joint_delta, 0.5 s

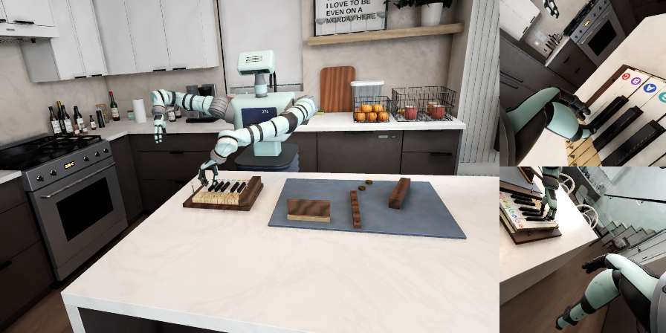R joints 135 119 -118 122 116 -70 33, 408 -392 1121, 0 0 -100, 97 25 0, 81, tips 13 -10 103, 20 89 104, 5 90 105. L joints 94 16 -77 43 139 -69 -32, 580 -89 981, 0 -1 -100, -5 100 -1, 17, tips 13 -24 105, 20 -54 106, 5 -54 105. Torso joints 261. Base. Camera 1664 453 1450, -90 -30 -33, -29 95 -8

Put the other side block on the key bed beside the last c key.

R500500500500500500500500t500500499i500500500m500500500 L536519519514515458543501t499500500i500500500m501499500 B500500500
